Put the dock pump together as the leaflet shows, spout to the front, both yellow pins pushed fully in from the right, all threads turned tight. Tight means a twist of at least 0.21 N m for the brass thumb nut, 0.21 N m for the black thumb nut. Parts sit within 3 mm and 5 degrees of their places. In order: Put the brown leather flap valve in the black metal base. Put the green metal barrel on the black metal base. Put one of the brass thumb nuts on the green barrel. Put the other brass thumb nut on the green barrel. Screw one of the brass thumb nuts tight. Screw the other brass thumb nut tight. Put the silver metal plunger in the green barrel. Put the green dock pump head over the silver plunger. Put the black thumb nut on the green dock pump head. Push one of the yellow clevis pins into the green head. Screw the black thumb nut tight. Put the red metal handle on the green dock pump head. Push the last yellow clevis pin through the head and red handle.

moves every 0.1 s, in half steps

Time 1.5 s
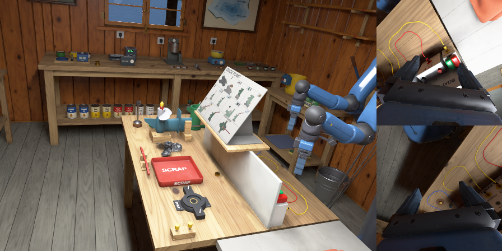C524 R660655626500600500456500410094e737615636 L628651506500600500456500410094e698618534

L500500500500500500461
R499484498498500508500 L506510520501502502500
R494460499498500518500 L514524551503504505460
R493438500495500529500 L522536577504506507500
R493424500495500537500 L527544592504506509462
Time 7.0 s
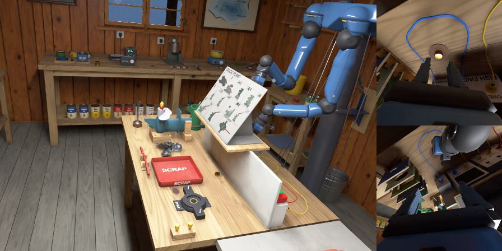C524 R609635678476594474503474403094e679619732 L612700660466594507480500402042e707622639

R510520563462528472500 L482540509
R514522572456532467500 L484538508
R517518573452536464500 L486536504
R519516572452536464500 L491530501500500500460
R519516572454536463500 L497518499500500500460
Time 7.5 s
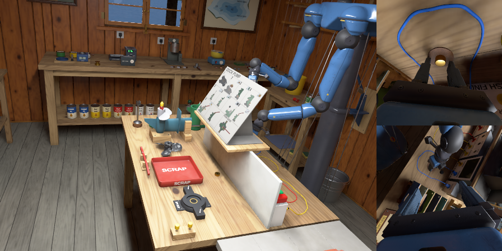C524 R612640699491580441460443428094e690622745 L608710662467594507479500402042e699622641

R516516571454536463500 L500506500500500500460
R512516573452536464500
R511516574452536464500
R509514575454536463500 L500498500500500500468
R509514575454536463500
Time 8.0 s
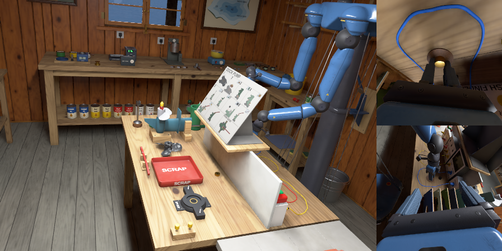C524 R615644719489549414422442477094e698622747 L608710662467594507479500402024e698622641

R507514577452536464500
R509514578454536466500
R507514579455536465500
R505516580454534463500
R502516580455534465500
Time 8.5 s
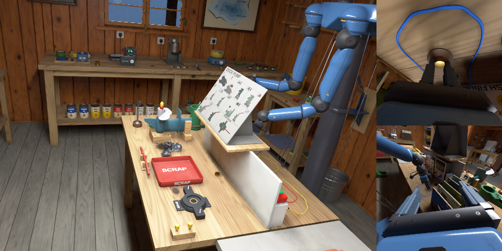C524 R617648742467514407408474528094e698622748 L608710662467594507479500402024e698622641

R503514577458532465500 L500496500
R503512563465526473500 L509474499
R503510544475518480500 L518450495
R502504521489510491500 L524438493
R501500504 L529440493
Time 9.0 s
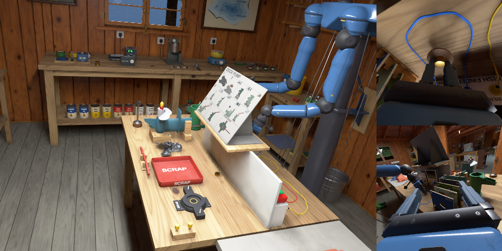C524 R618651754452499413413500548094e697622751 L612699661467594507479500402024e705622639

R499500498502500499500 L546454486
L568472479
R500500500 L588492473
L599510468
L602516466
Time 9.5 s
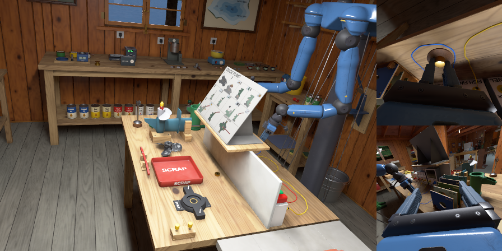C524 R618651754452500412412500548094e697622750 L634696654467594507479500402024e727620635

L602516466
L601518467
L597518469
L582512475
L560508482
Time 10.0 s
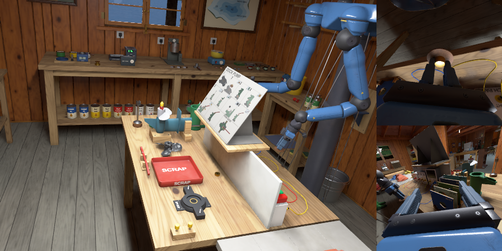C524 R618651754452500412412500548094e697622750 L659700646467594507479500402024e750611634

L531506489
L509502496
hold
hold
hold
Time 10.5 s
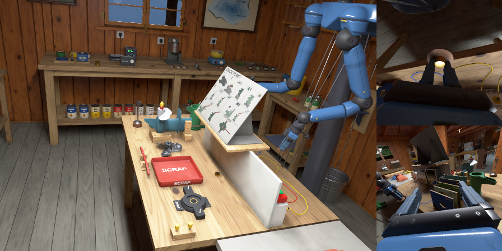C524 R618651754452500412412500548094e697622750 L662700645467594507479500402024e753610635

B500498501
B500495502
B500491504
B500486506
B500482508
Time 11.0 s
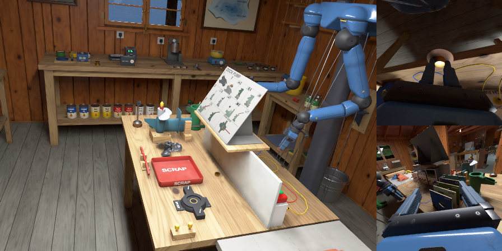C524 R617651757453500412412500547094e696622754 L662700649467594507480500402024e753610639

B500479509
B500476511
B500473512
B500469514
B500466515
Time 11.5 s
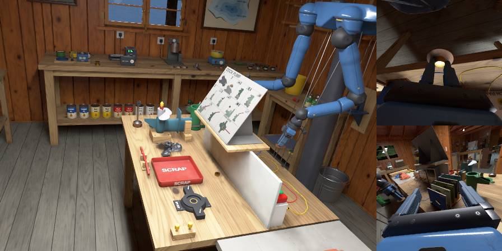C524 R613651767457500410410500543094e692622767 L663700661466594505485500401024e755610655

B501463516
B501460517
B501457519
B500455521
B501453521
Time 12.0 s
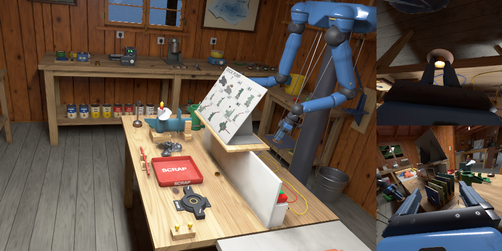C524 R605651782464500407407500536094e685622787 L664700680466594503492500400024e755610680

B501451522
B501449523
B501447524
B501446524
B501445524
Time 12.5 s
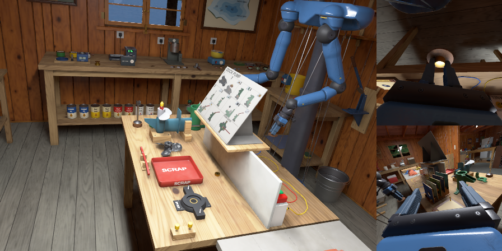C524 R595651800473500404404500527094e674622812 L662700704466594500501500400024e753610711

B501444525
B501443525
B501443525
B501443525
B501443526
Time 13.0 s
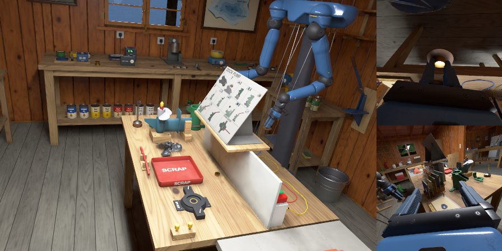C524 R582651819482500402402500518094e659622838 L658700730466594496511500401024e748610745

B501444526
B501444525
B501445524
B501446524
B501448523
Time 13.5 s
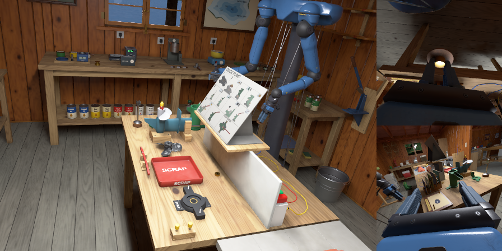C524 R567651835492500400400500508094e642622862 L652700754467594493521500402024e740610778

B501449523
B501451522
B500453521
B500456519
B501458519
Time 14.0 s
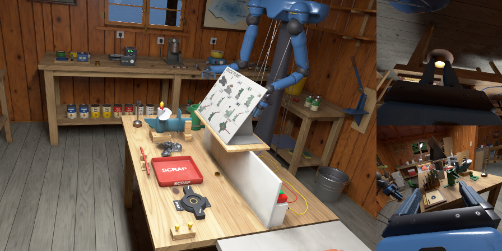C524 R554651848500500400400500500094e626622881 L644700774467594490528500404024e730610806

B501461518
B500464516
B500467514
B500470513
B500473512
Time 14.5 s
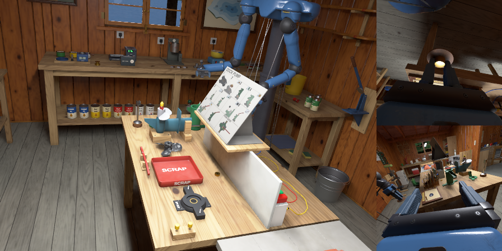C524 R543651857506500400400500494094e613622894 L638700788468594489534500406024e722610826

B500477511
B500481509
B500484507
B500488505
B500492504
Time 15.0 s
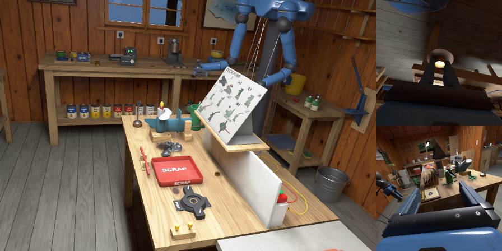C524 R538651861508500400400500492094e606622901 L635700794468594488537500407024e717610836

B500496502
B500497502
B501495505
B503490512
B504485519
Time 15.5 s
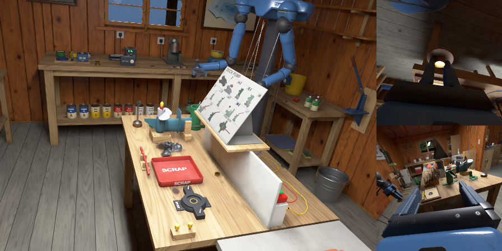C524 R537650859511500401401499489094e603622902 L635700796468594487539500408024e715610839

B506479526
B507473533
B509468539
B510464545
B512460551
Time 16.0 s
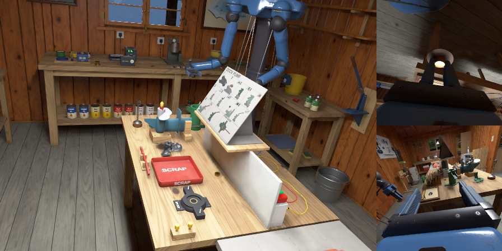C524 R525651852526500403403500474094e586622903 L631700803471594482552500415024e706610856

B513456556
B514452560
B515449564
B517446569
B518443572
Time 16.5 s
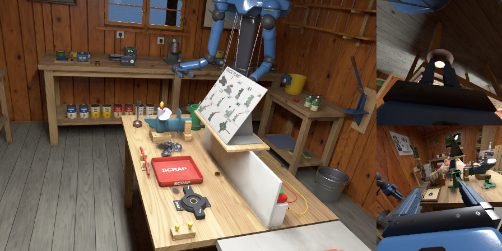C524 R508651835549500413413500451094e557622900 L624700814476594476572500430024e684610883

B518441575
B519439577
B520438579
B521436581
B521436581
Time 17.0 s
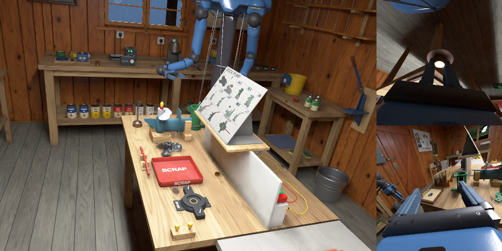C524 R494651810573500431431500427094e521622887 L611700825485594470589500455024e648610908

B520436581
B520437581
B520438580
B519439577
B518441575
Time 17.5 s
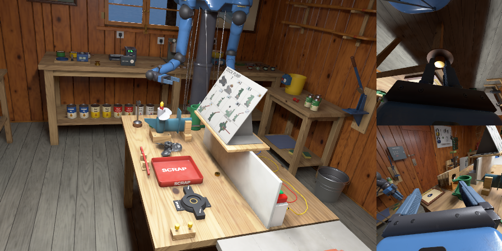C524 R489651781590500456456500410094e491622862 L595700831495594466599500484024e605610921

B518443572
B517445569
B516449565
B514452561
B513456556
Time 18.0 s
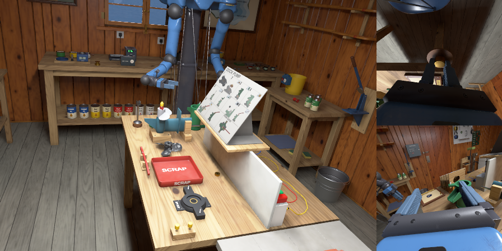C524 R491651757598500481481500402094e472622835 L581700831503594466600500509024e567610922

B511460551
B510465545
B508469539
B507474533
B506479526
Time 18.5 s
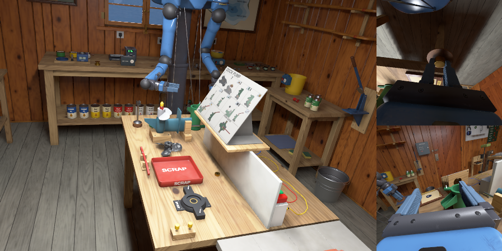C524 R496651743600500496496500400094e464622816 L573700830508594467597500525024e544610917

B504484520
B502489513
B501495506
hold
hold
